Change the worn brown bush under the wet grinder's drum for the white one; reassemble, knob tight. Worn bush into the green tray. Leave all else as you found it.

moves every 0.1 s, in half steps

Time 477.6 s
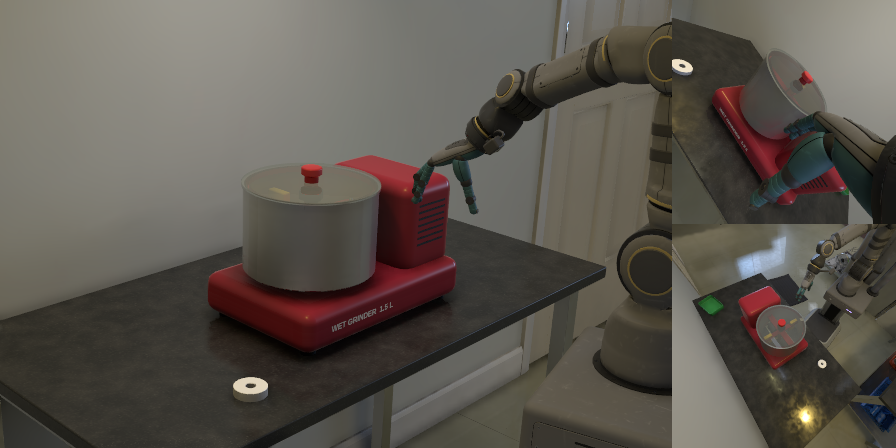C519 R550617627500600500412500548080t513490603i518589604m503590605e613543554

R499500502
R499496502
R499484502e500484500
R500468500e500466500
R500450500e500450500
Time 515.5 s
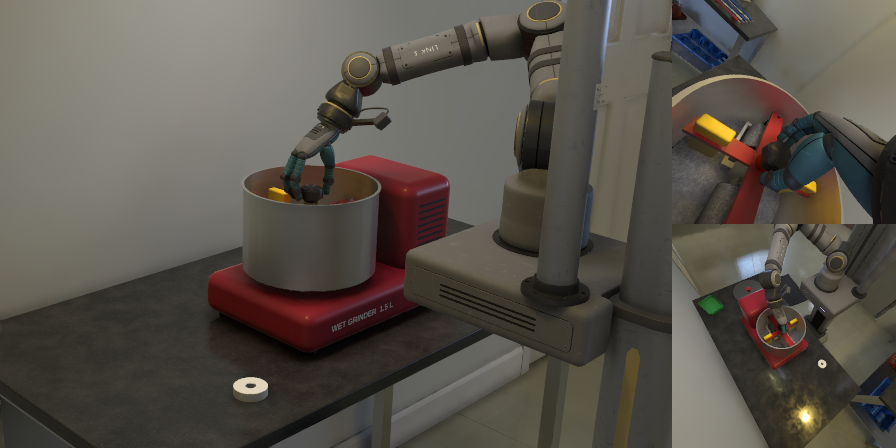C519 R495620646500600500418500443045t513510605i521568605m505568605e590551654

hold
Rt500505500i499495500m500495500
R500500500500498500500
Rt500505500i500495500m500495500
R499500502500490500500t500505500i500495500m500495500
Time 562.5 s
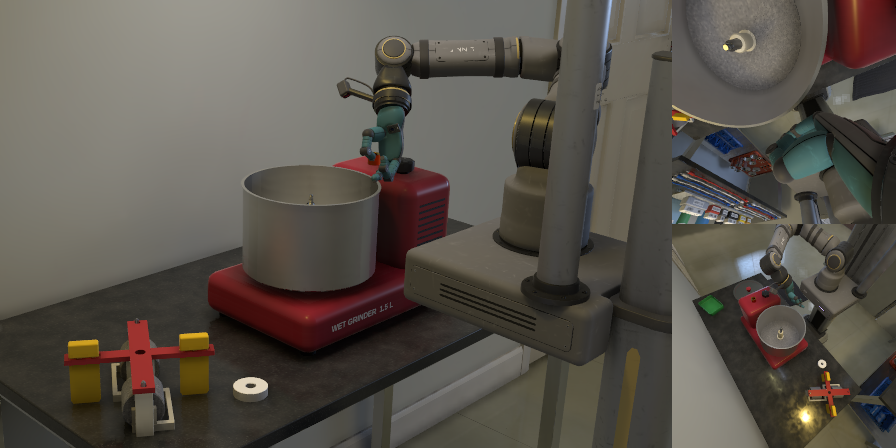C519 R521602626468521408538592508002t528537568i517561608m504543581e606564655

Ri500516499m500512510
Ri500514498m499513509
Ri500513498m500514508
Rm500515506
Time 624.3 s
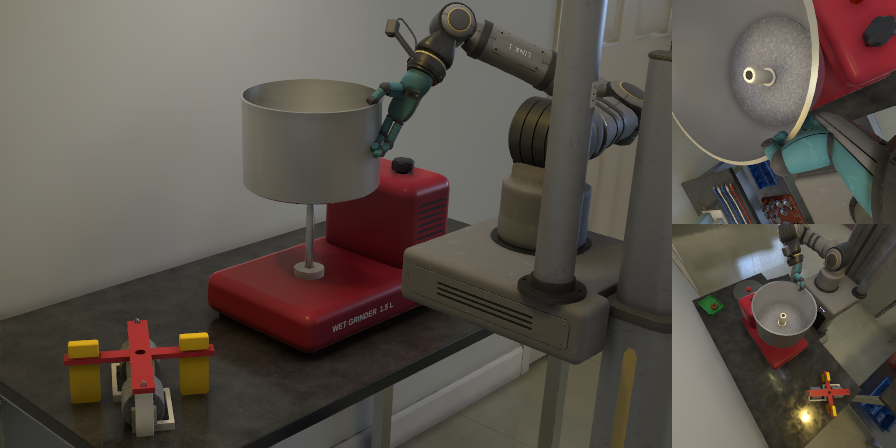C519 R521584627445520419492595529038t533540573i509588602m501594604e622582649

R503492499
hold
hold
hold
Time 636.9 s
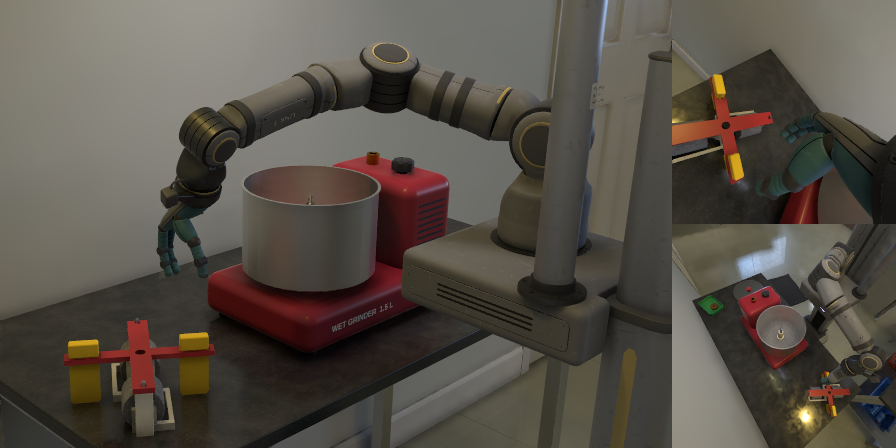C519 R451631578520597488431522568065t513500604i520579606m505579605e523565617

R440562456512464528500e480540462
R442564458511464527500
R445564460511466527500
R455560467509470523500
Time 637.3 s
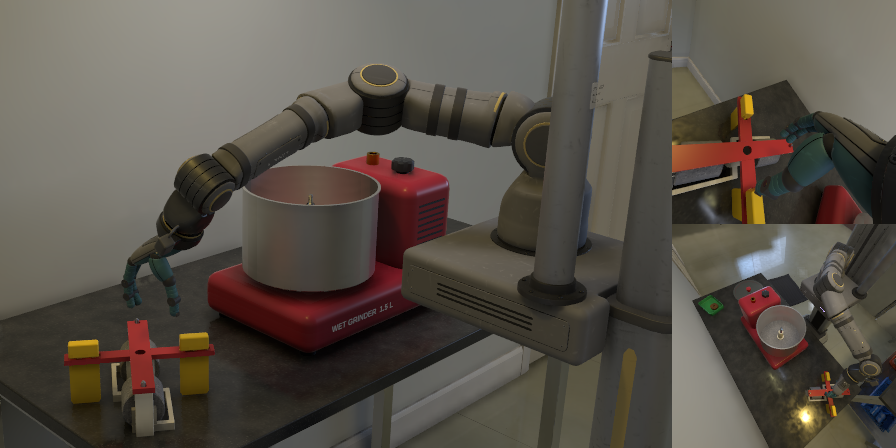C519 R441642571506600498415506553065t513500604i520579606m505579605e520572610

R467552477505478518500
R481534489502488511500
hold
hold
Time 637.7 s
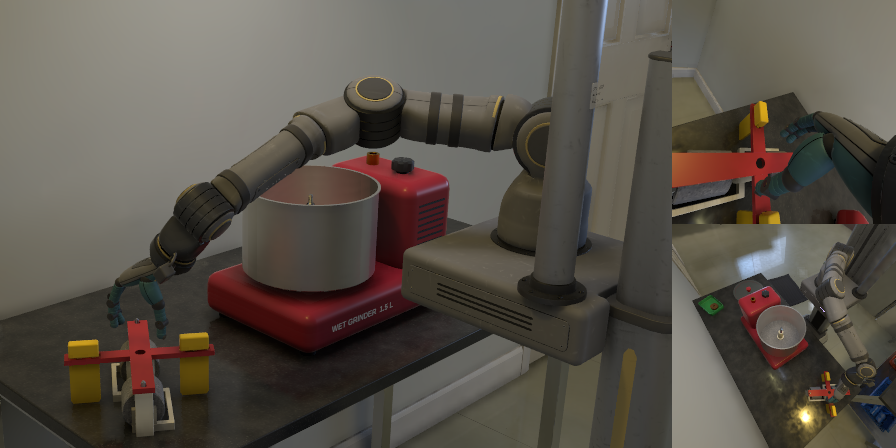C519 R437648568500600501411500546065t513500604i520579606m505579605e519576607

hold
hold
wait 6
R502516501
R502534501
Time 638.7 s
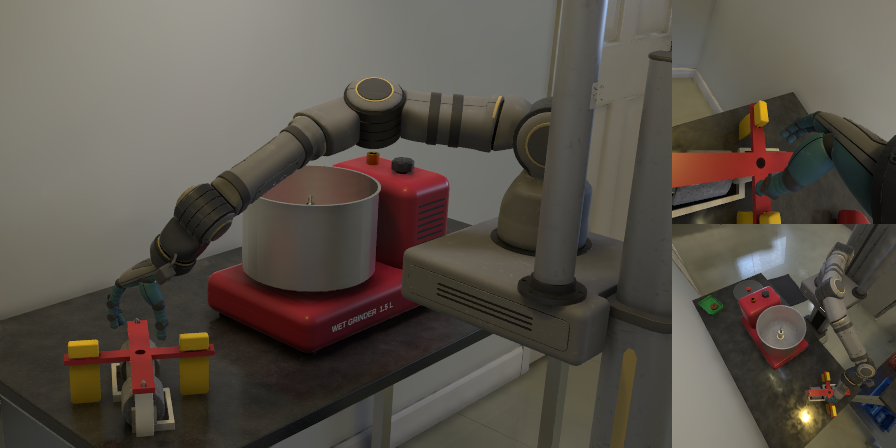C519 R437649569500600500411500546065t513500604i520579606m505579605e519576607

R503552502
R502560501498502499500
R502556501
R502548501
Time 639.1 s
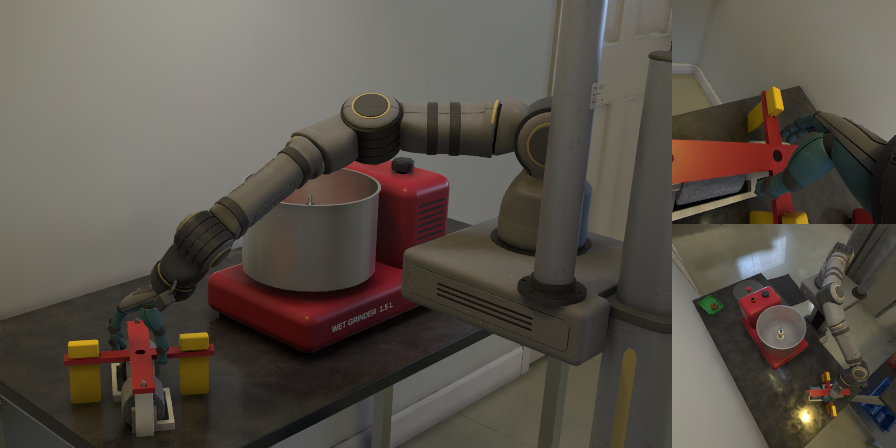C519 R437659569500600500412500547065t513500604i520579606m505579605e518581604

R502528501
R502514501
hold
hold
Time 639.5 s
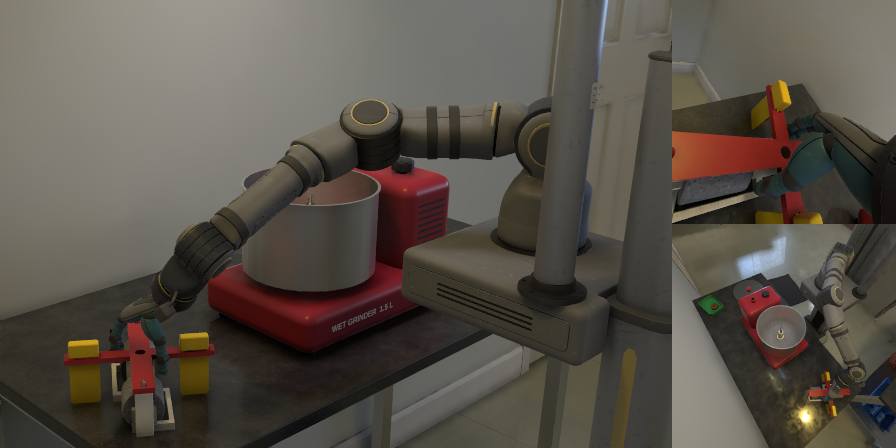C519 R437662569500600500412500547065t513500604i520579606m505579605e518583603

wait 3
Rt500505500i500496500m500495500
hold
Rt500505500i500496500m500495500
R502498501t500505500i500496500m500501500
Rt500505500i500496500
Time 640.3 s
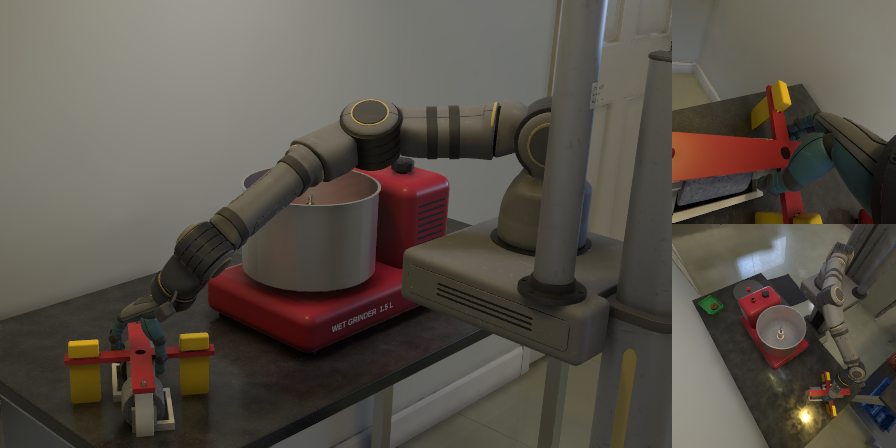C519 R437662569500600500412500547056t513506604i520574605m506576605e518583603

Ri500496500
Rt500504500i500496500
Rt500504500i500496500
Rt500504500i500495500
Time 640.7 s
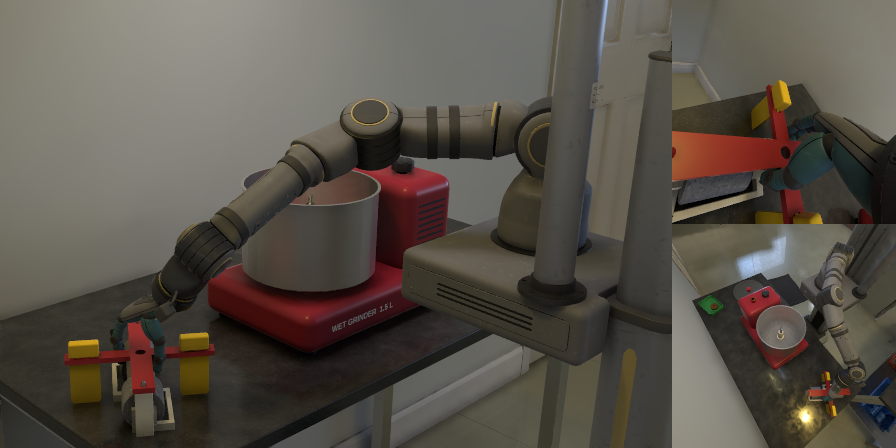C519 R437662569500600500412500547049t513511605i520569605m506577605e518583603

Rt500504500i500495500
Rt500504500i500495500
Ri500495500
Rt500503500i500501500
Ri500498500m500498500
Rt501518496i500491498m500490499
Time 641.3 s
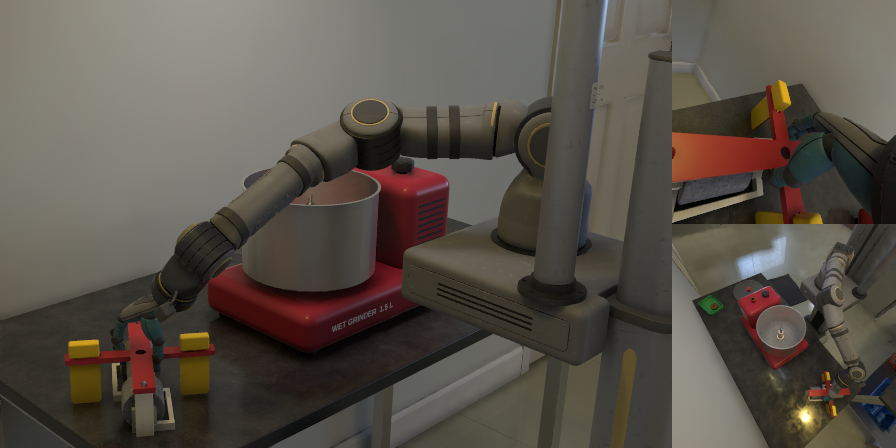C519 R437662569500600500412500547043t513515605i519565606m506577605e518583603

Rt503531490i499482496m499483497
Rt504537485i498480494m499480496
hold
R501486503t504534486i498475493m500490498
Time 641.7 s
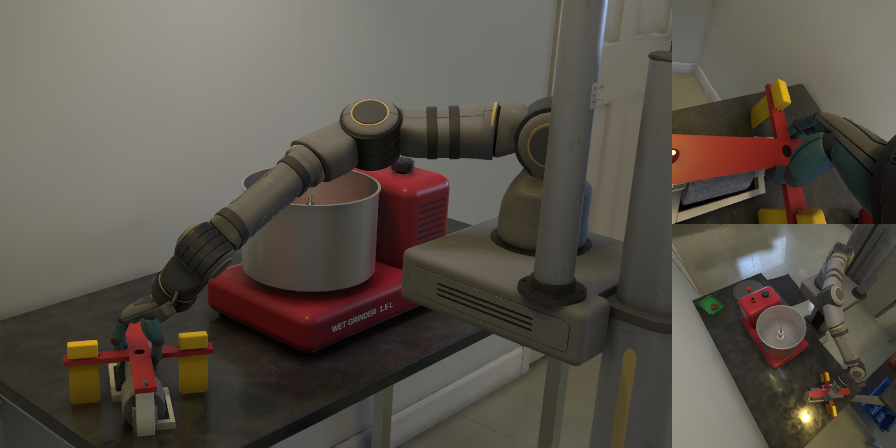C519 R437662568500600500412500547032t512520604i520565605m505565603e518583603

R501464503t503526491i498479495m500494499
R501438506
R504414508500502500500t504530489i497478495m500493499e505456525
R514398519500506500500t505534486i498476494m500490498e508448537
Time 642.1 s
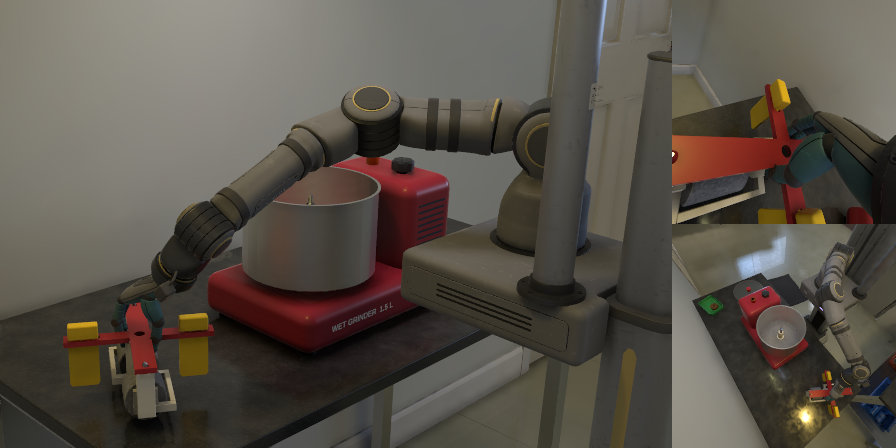C519 R438653569501600500412501548032t512519604i520564605m505565604e519579606

R525384531499512502500t505537484i498474493m500488497
R534370545501516503500i497474492
R539368553502520501500t506537483
R542370556500520500500
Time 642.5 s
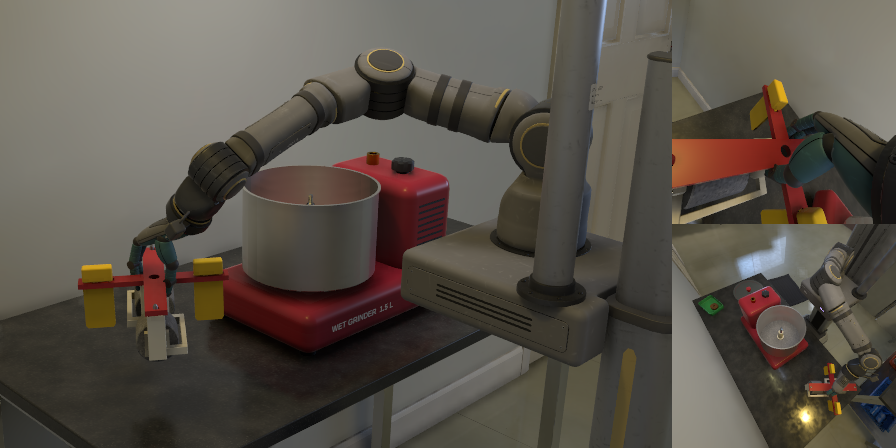C519 R443633577499600500417500556031t512519604i520564606m506564604e522567615

R542376556500520500500
R540378554500518500500
R540376554501520498500e541442536
R542376556501520498500e543446532
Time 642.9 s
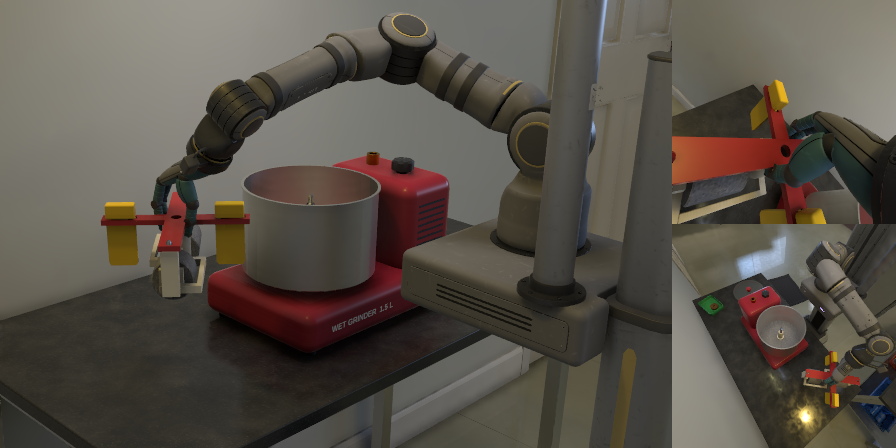C519 R450613586500600500424500565031t513519604i520564606m506564604e529555622

R542376556500520500500e546448529
R546384561500522500500e550446527
R555396569500526500500e556448529
R564418583500530500500e561454535
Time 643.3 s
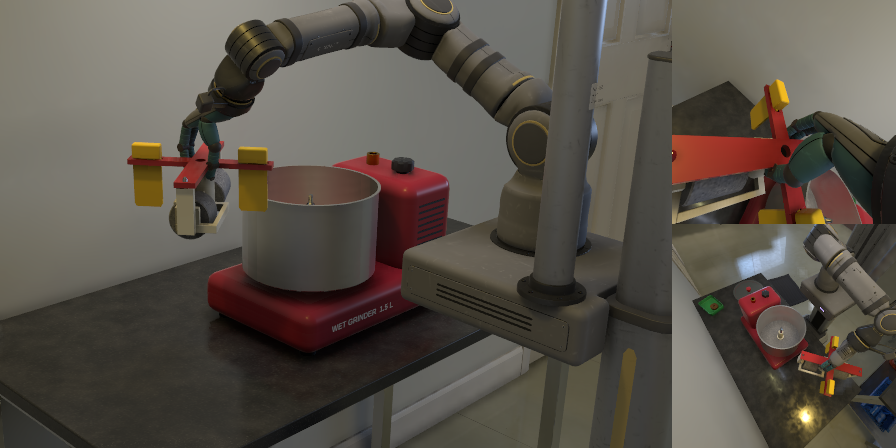C519 R458595596500600499433500575031t513519604i520564606m506564604e538546628

R572446596500534500500e569462540
R577470604500536500500
R580486606501538498500
R580490606501538498500
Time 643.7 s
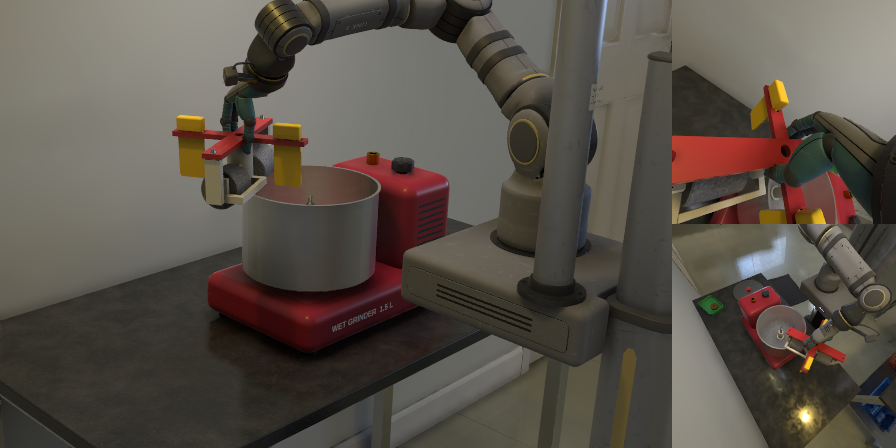C519 R471591614500600500451500587031t513519604i520564606m506564604e550540635

R582492607501538498500
R582492607500538500500e576490535
R582494607500540500500
R578494605500538500500
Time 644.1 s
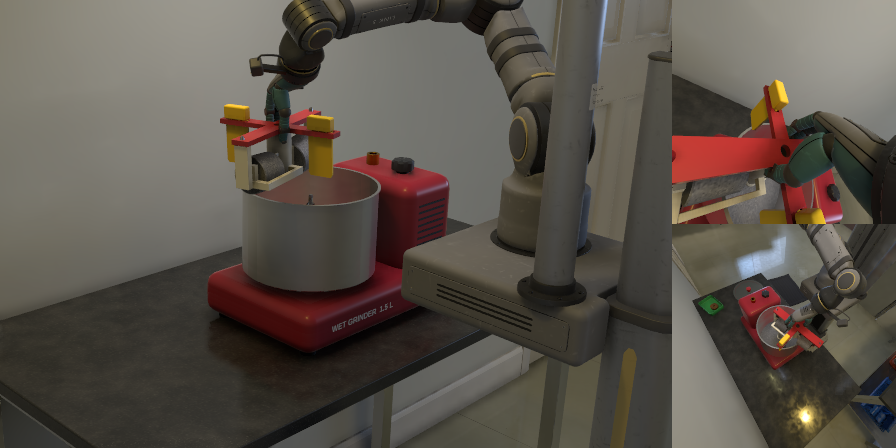C519 R484591632500600500472500596031t513519604i520564606m506564604e564538641

R575496600501536498500
R564502583500530500500
R547514562500524500500
R530516538500514500500
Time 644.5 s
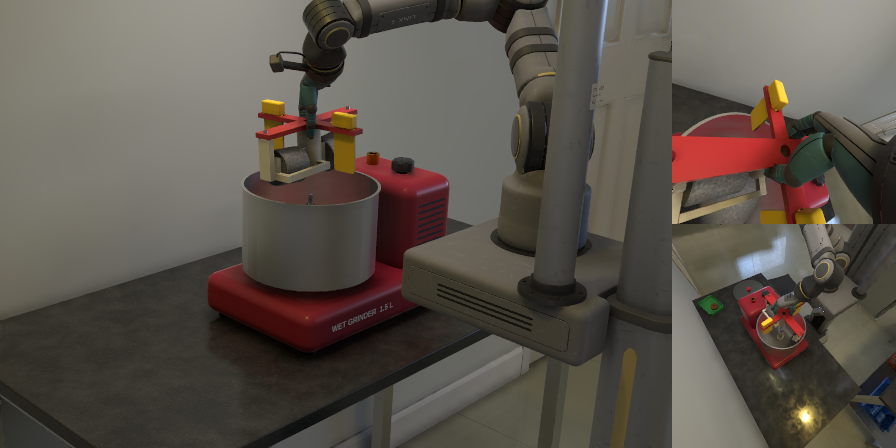C519 R495593646499600499489500599031t513519604i520564606m505564604e575537644

R515510517
R505500506
hold
hold
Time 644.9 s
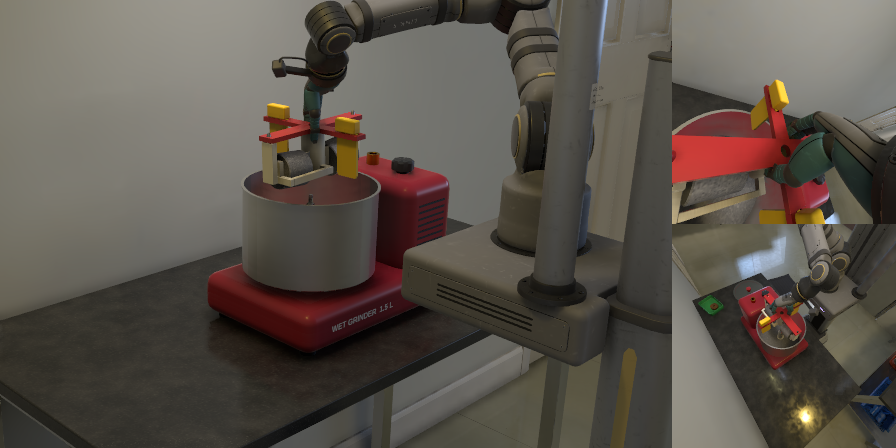C519 R496595647500600500490500600031t513519604i520564606m505564604e576538645

hold
Rt507537483i497474492
hold
hold
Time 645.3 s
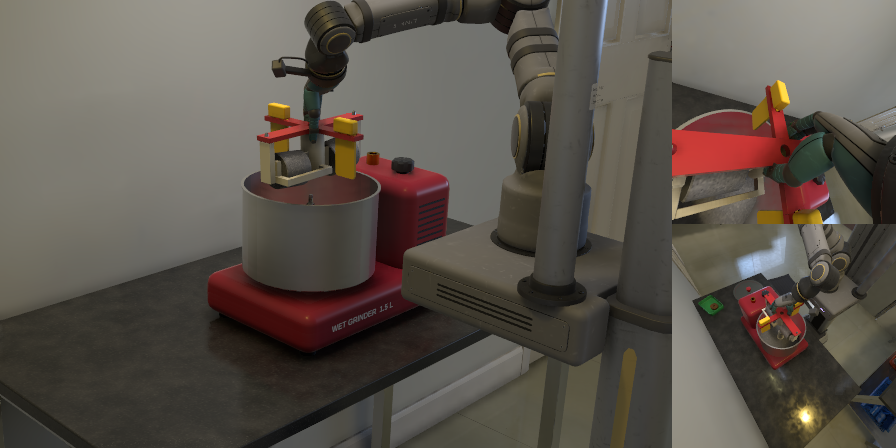C519 R496595647500600500490500600031t514519604i519564606m505563604e576538645

hold
hold
R499502494507500497500
R498514489512500494500
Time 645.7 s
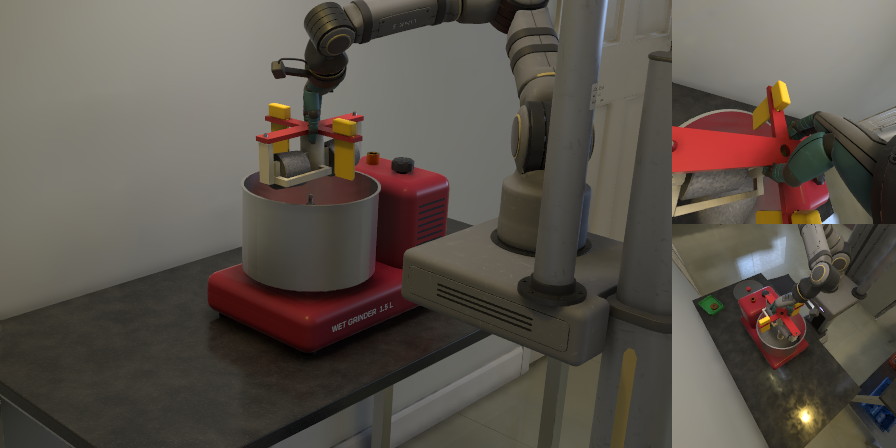C519 R496596647501600501490499600031t515519604i519564606m505563604e575538645

R497522486e471502497
R500524490t503537483m500491497
R499522494
R498522496
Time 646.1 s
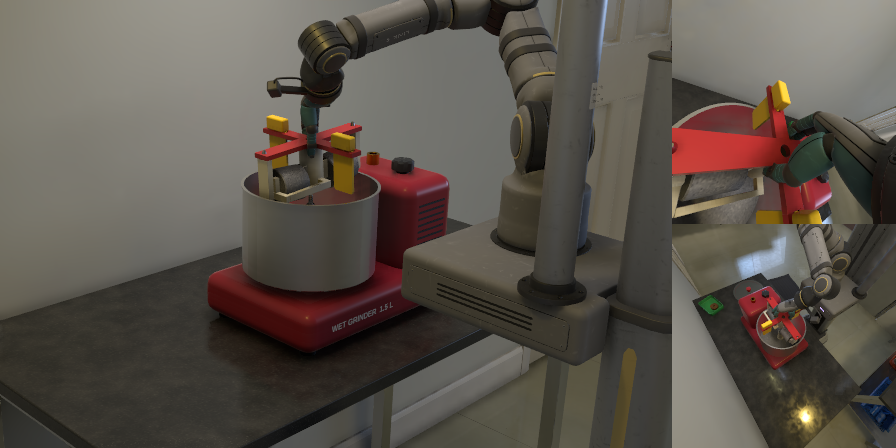C519 R495601645503600505490496599031t514519604i519564606m505563604e571538645

R498522499498500503500
R503524502495500507500
R509526508492500509500
R510528510489500509500
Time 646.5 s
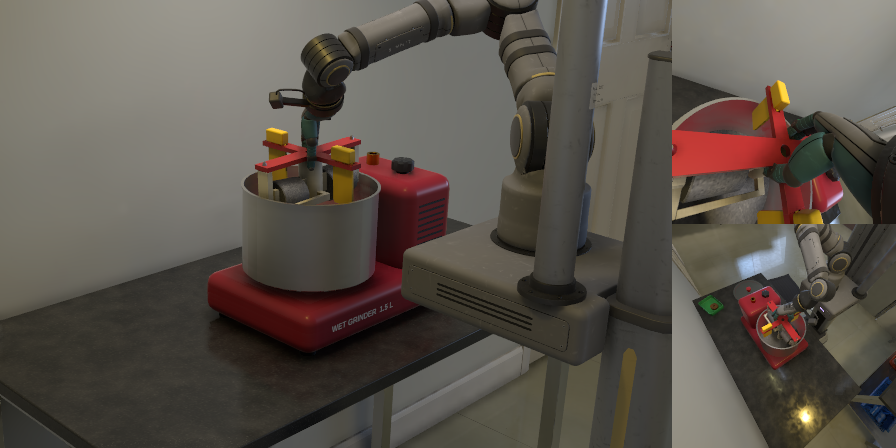C519 R495606645500600502490498600031t514519604i519564606m505563604e571540646

R507528507
R504526505
R502516501499500502500
hold
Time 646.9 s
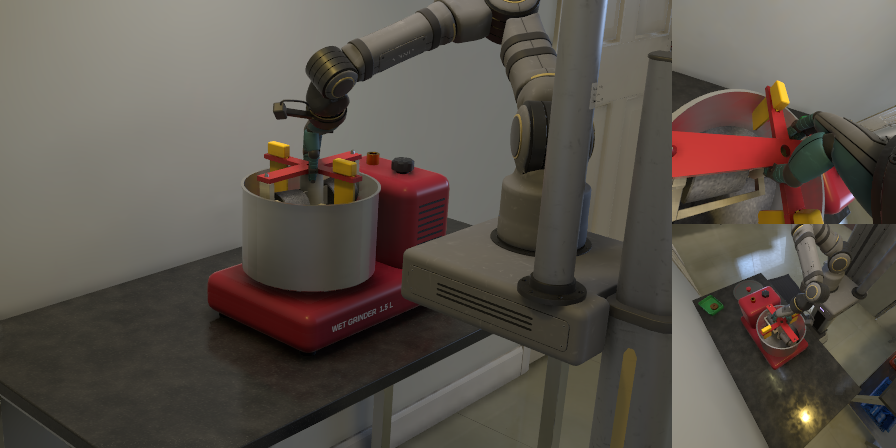C519 R496612646497600499490501600031t514519604i519564606m505563604e573542648

hold
R503492499
hold
hold
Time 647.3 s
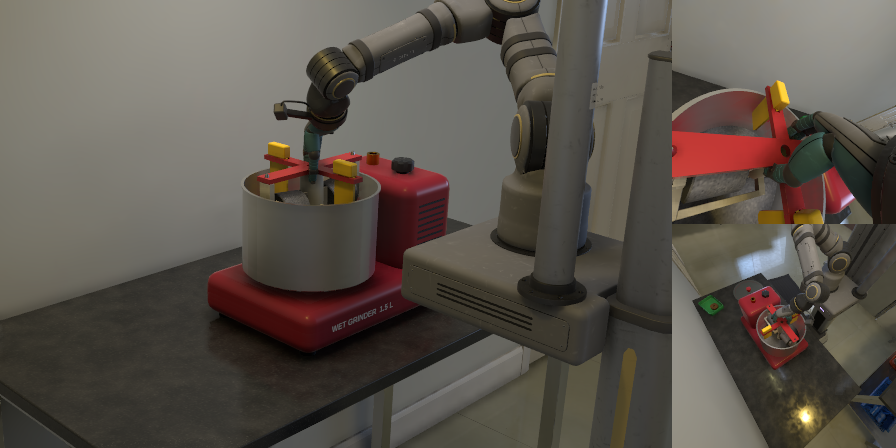C519 R496612646497600499490501600031t514519604i519564606m505563604e573542648

hold
R502500501501500503500
R502510501t503537483m500490497
R502520501
R500522500502500501500
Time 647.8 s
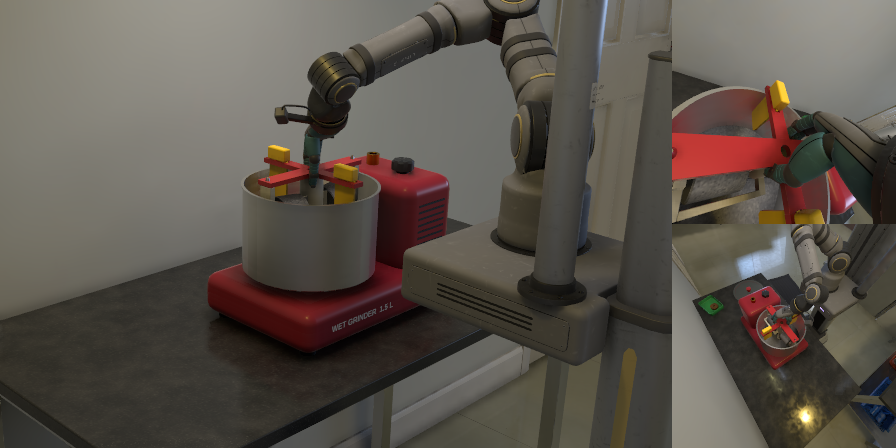C519 R496614646496600499490501600031t512519604i519564606m505564604e573543648

R500524500
R500526500e490516508
R502534501
R503542499
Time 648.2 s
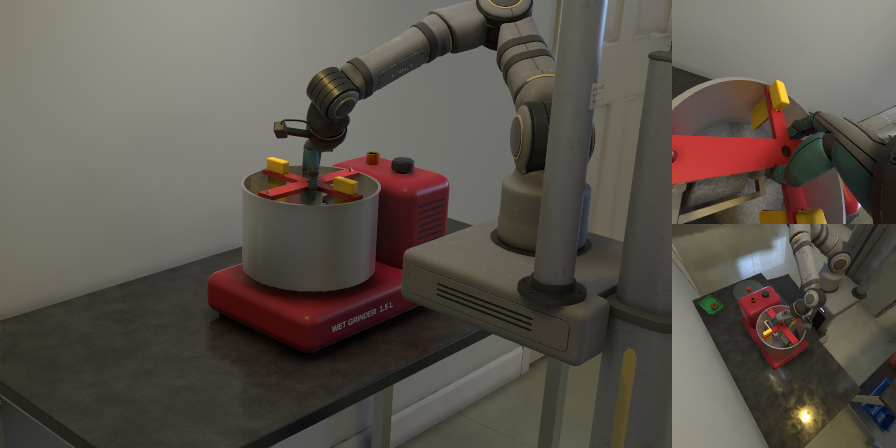C519 R496620646496600499490500600031t512519604i519564606m505564604e570545650

R503548502
R503550502
R503546502
R501538503
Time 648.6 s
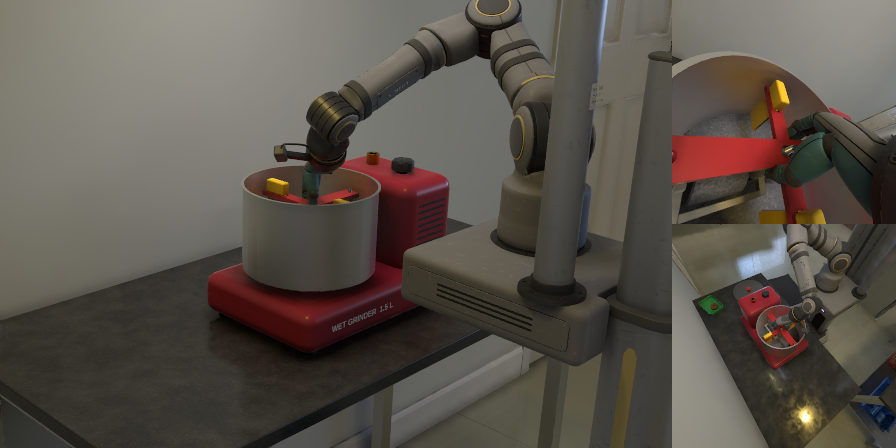C519 R496629646496600499490500600031t512519604i519564606m505564604e567549651

R501522503
hold
hold
R503500502
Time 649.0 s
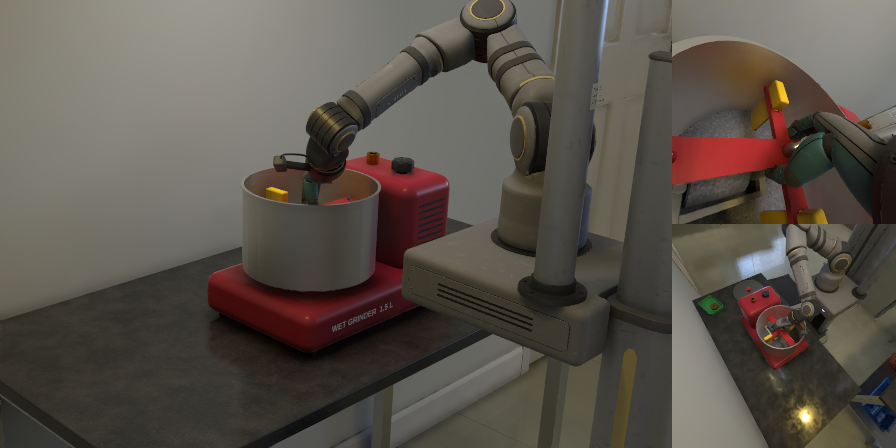C519 R495633646495600499490500600031t512519604i519563605m505564604e566550651

hold
hold
hold
R501504503t504529489i499480495m500492498
Rt501510498i500493499m500497499
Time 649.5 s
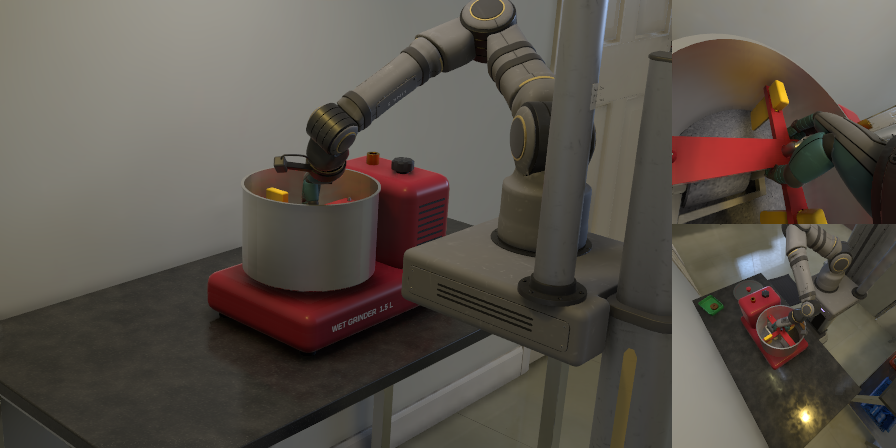C519 R496633646495600500490500600032t512519604i520563606m505564604e566550651

R501502503500498500500t500499500i500501500m500501500
Rt500499500i499502500
Rt500499500i499502500m500503500
R502500501t500499500i500503500m500503500
Rt500495500i500506500m500506501
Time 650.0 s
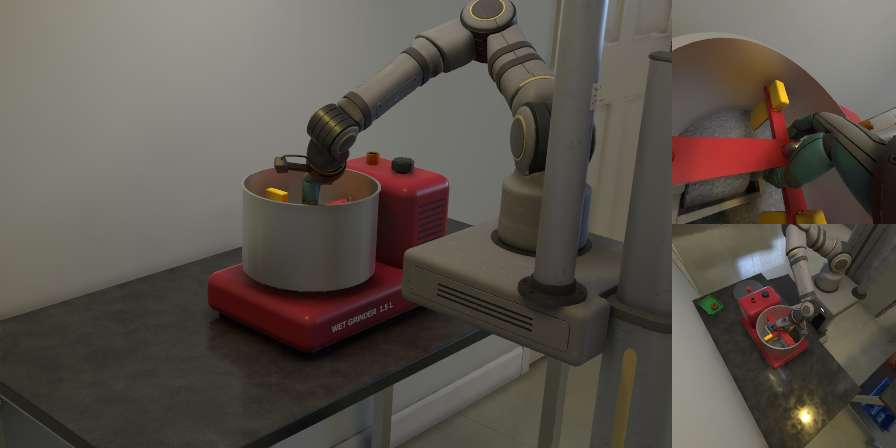C519 R496633646495600499489500599038t512515604i519566606m505566604e566550651

R502496501t501487499i501510500m500511501
R502480501t501483499i501514500m500516501e509496501
R502462501t501485500i501513500m500516501
R500440500500502500500i500507499m500509500
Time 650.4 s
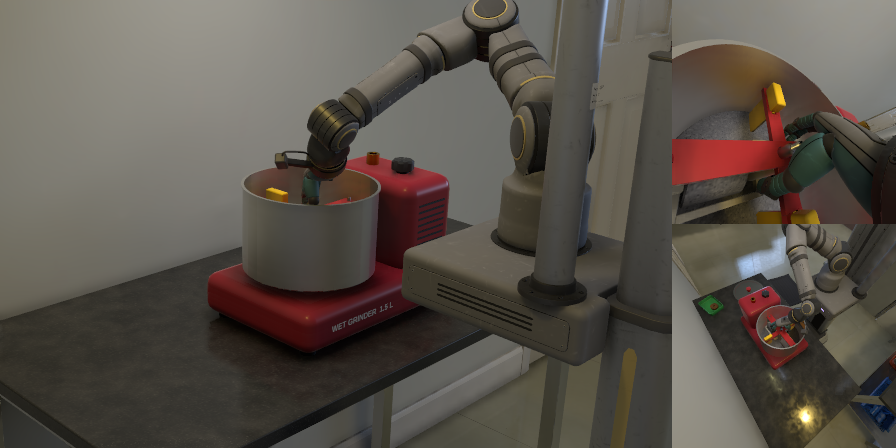C519 R496631646495600499489500599067t513500604i520580606m505581605e567549651

R500426500m500502500
R500418500i500499500m500498500
R504416505m500497500e532472488
R514416522498498499500t500501500
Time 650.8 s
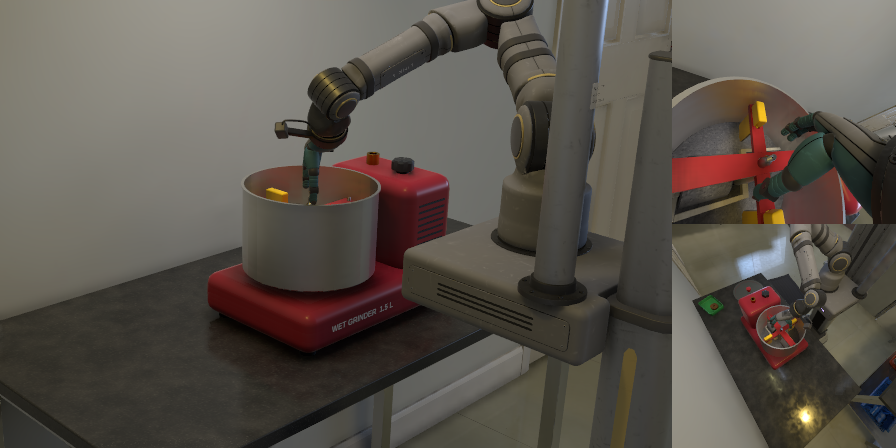C519 R496617646495600500490500600073t513496604i520582605m505583605e571544649

R527420543498492499500
R543438568499486497500
R556458587501482498500e601500501
R566476601502480497500e605514502
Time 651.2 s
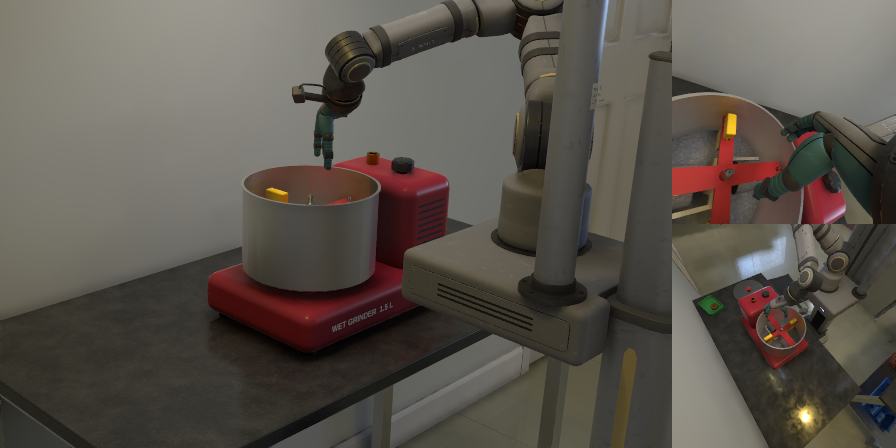C519 R502606656496600499483500599071t513497604i520581606m505582605e585541648

R568484605502480497500e605522499
R569490608502478497500e597526494
R568494605502480497500e588530492
R565498600502480497500
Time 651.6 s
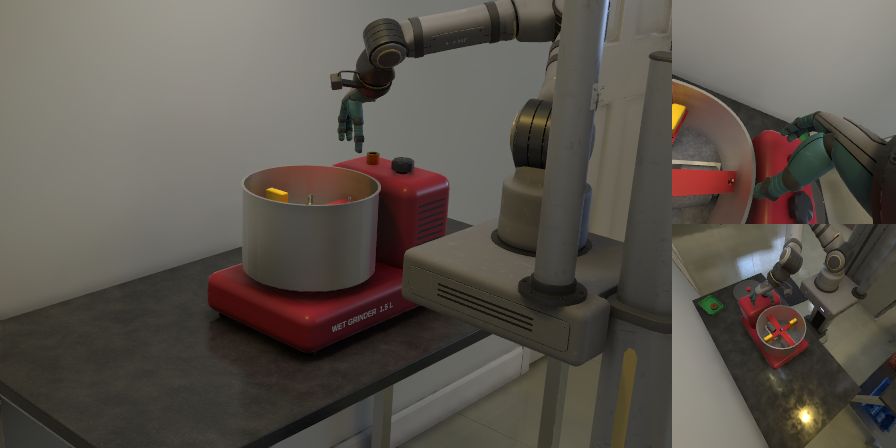C519 R514604674498600500471500596071t513497604i520581606m505582605e603545648

R558498588501482498500
R545498569501486498500
R533498551501490498500
R517500529
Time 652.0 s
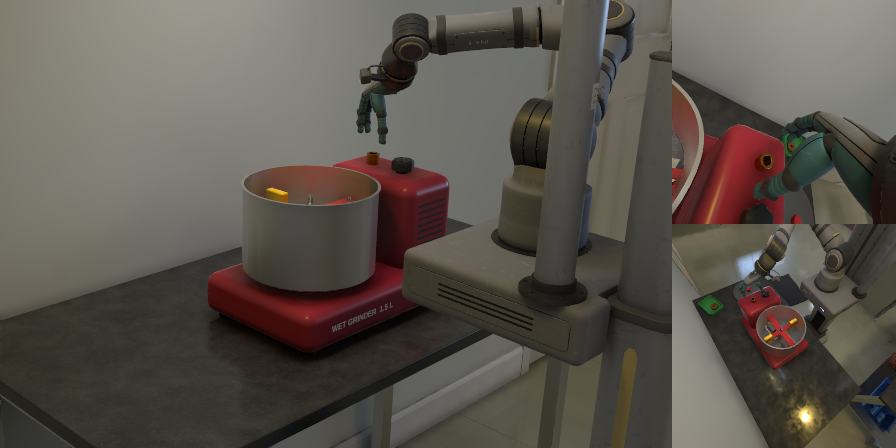C519 R523603687499600500462500593071t513497604i520581606m505582605e611549646

hold
hold
hold
hold
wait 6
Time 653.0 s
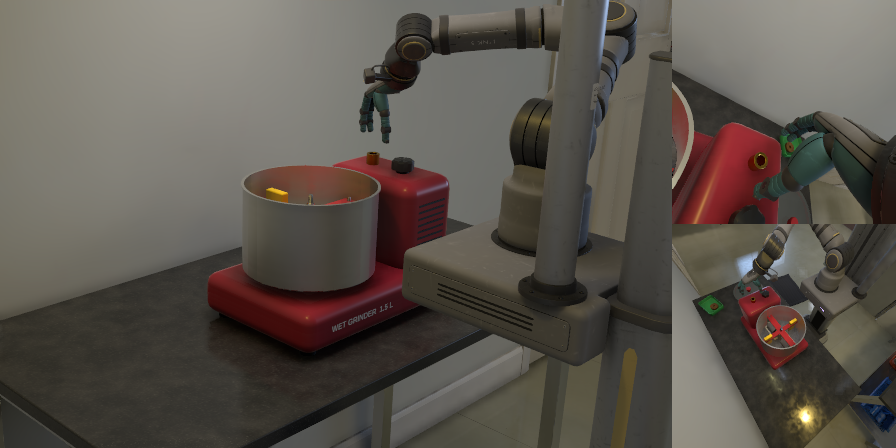C519 R524603689500600500462500592071t513497604i520581606m505582605e612550646

R497514501t500506500i500495500m500495500
R496530502t500511500i500490500m500489500
R496544502t500512500i500489500m500488500
R496550502t500511500i500490500m500488500e495520514
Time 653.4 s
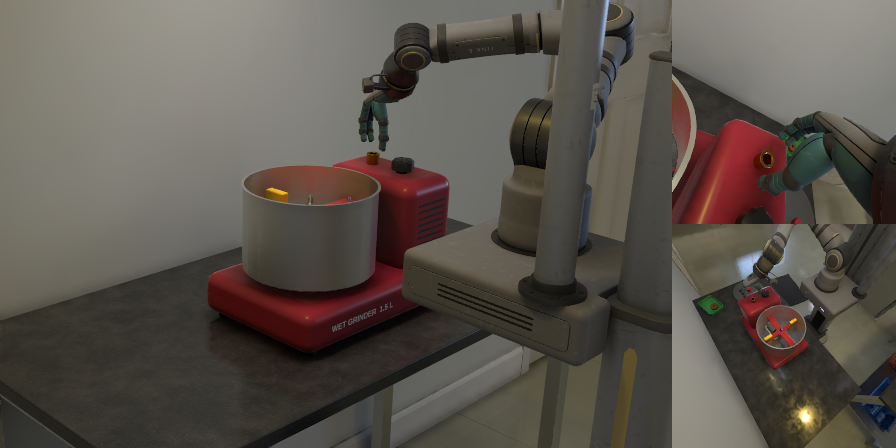C519 R523609689500600500462500592051t513507605i520572606m505571605e611550647

R496546502500498500500t500504500i500499500m500498500
R496538502t501517498i500493499m500492498
R499522502t500502500i500497500m500498500
R500510500t500511498i500492499m500492498
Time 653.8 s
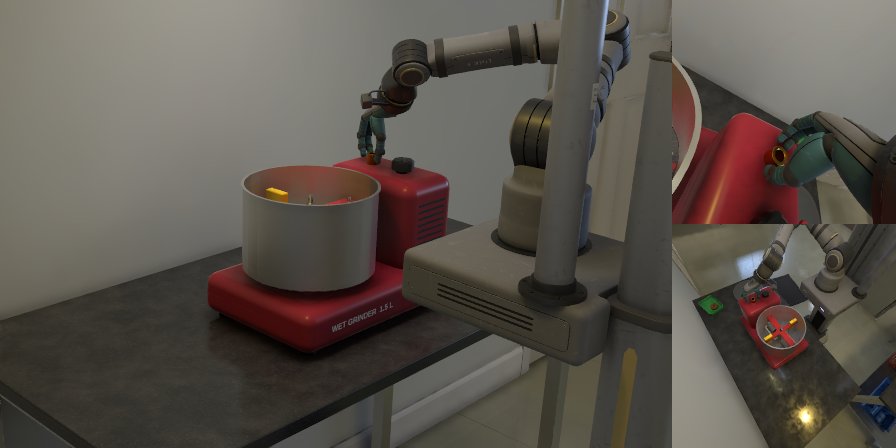C519 R523615689500600500461500592035t513517604i520566605m505565605e611553649

Rt499495501i500499500m500501501
hold
Ri500502500
Rt500497500
hold
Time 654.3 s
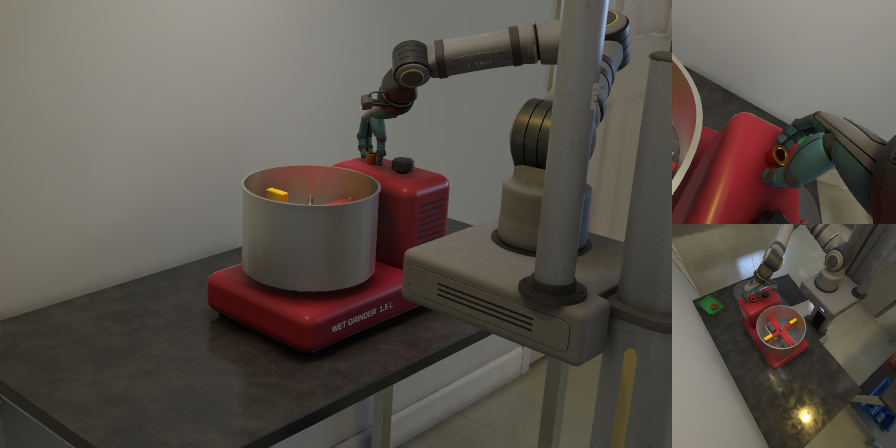C519 R523615689500600500461500592039t512513605i520565605m505566605e611553649

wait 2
Rt500506500i500495500m500495500
hold
Rm500495500
Rt500505500i500496500m500495500
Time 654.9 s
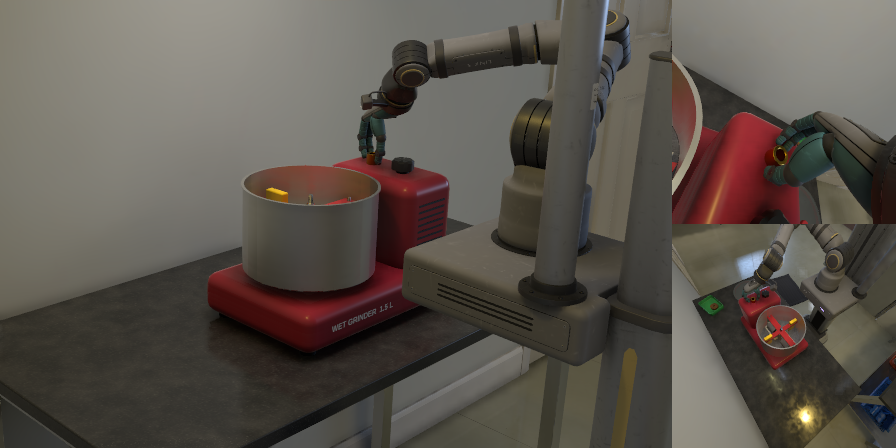C519 R523615689500600500461500592030t513518605i520561605m505561605e611553649

Rt500504500i500496500m500495500
Rt500504500i500496500m500495500
Rt500505500i500496500m500495500
Rt500505500i500496500m500495500
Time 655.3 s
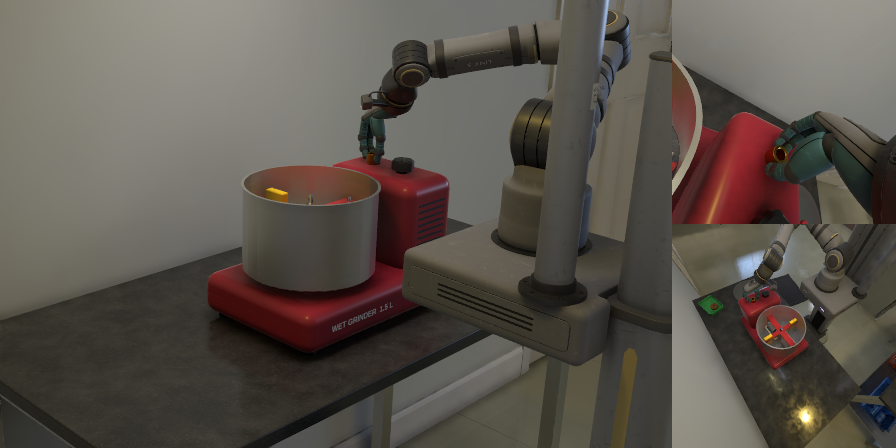C519 R523615689500600500461500592022t513522605i520557605m505556605e611553649

Rt500505500i500496500m500495500
Rt500501499i500499500m500499499
Rt500506498m500498498
Rt501510497i499498499m500496498
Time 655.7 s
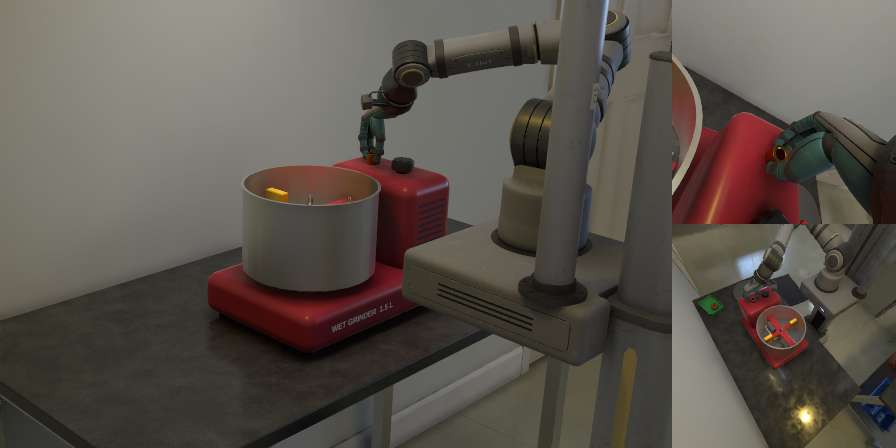C519 R523615689500600500461500592018t513524604i520555605m505554605e611553649

Rt501513497i499496499m500494498
Rt501511497
R499490502i499495499
R499472502
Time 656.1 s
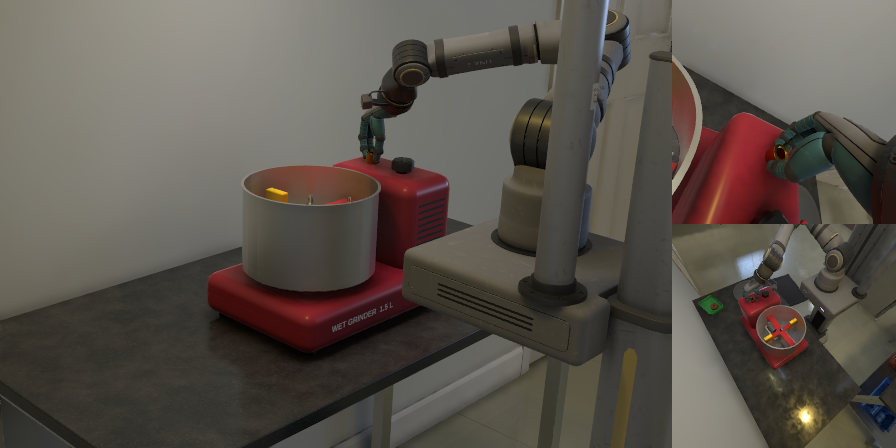C519 R523614689500600500461500592016t513525604i520555605m505554605e611553649

R494452491500498500500
R482438473500492500500
R467444449500484500500
R450464422500476500500e484488501
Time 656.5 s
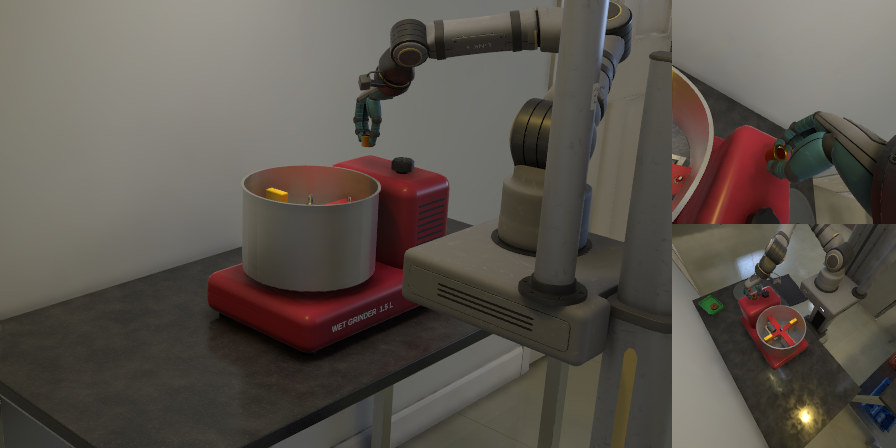C519 R519605684500600500456499590017t513525604i520555605m505554605e610550647

R439488405498470499500e473496511
R433502396498466499500e465498515
R432508395500466500500e458496515
R433514393500466500500e453496516
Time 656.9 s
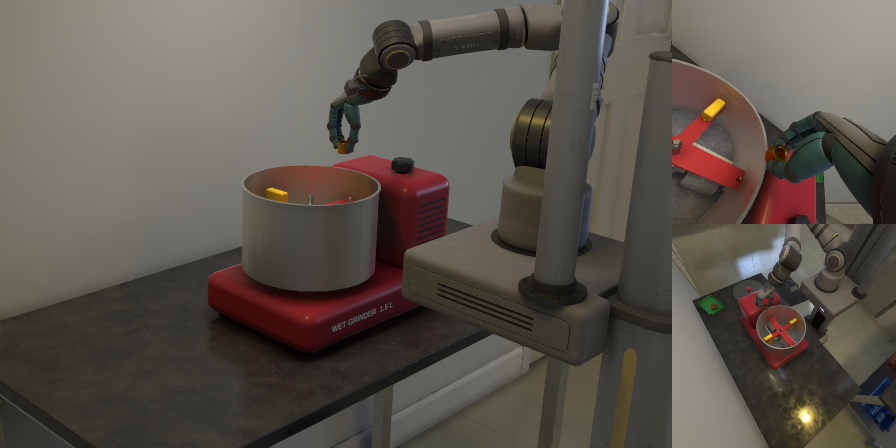C519 R508605666500600501439500579017t513525604i520555605m505554605e605549649

R437518398499468502500
R440520408497470501500
R451518423499474502500
R460514441500480500500
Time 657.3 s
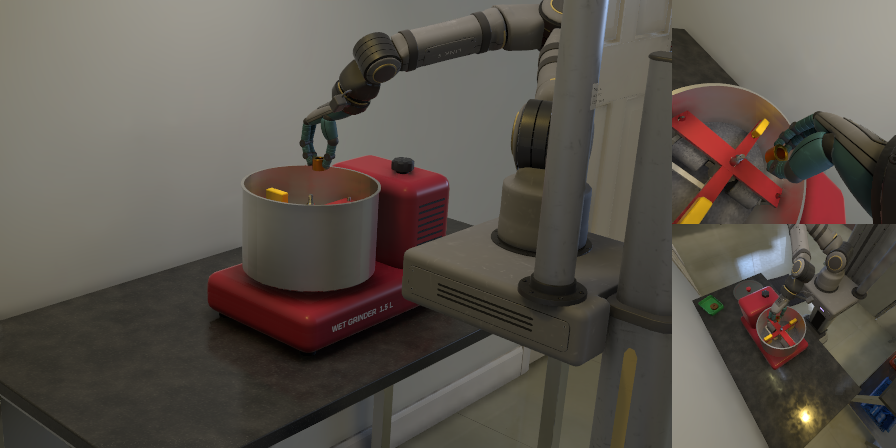C519 R498608650500600500426500568017t513525604i520555605m505554605e596548651

R476508461500488500500
hold
R496502495
hold
hold
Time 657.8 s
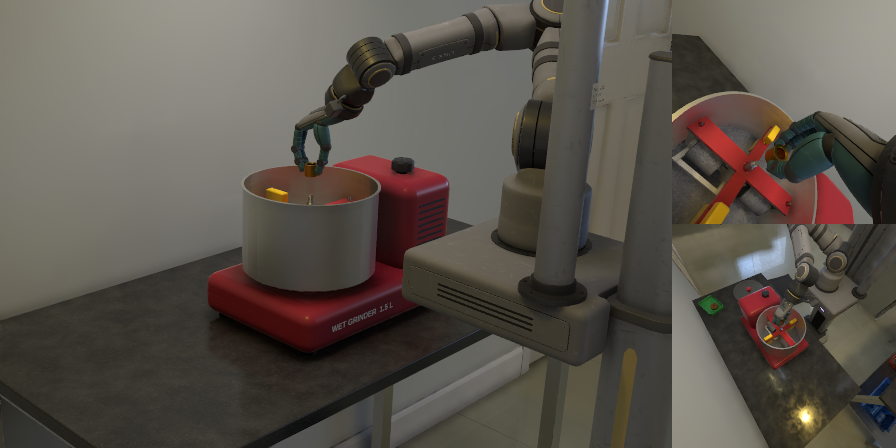C519 R496609647500600500424500565016t513525604i520555605m505554605e592547652

Rt500509497
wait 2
R501514498
R501530496e494512508
R499542494
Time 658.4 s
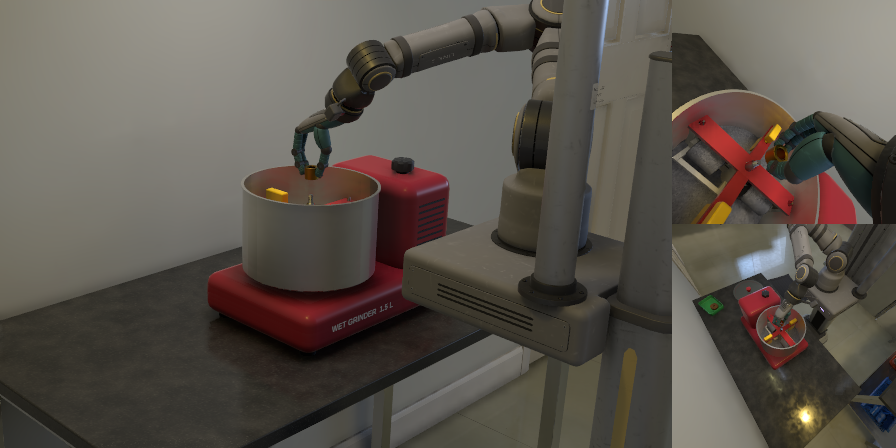C519 R496611646500600500424500565017t513525604i519555605m505554605e592548652

R499544494500498500500
R498540499
R500536500
R502534501
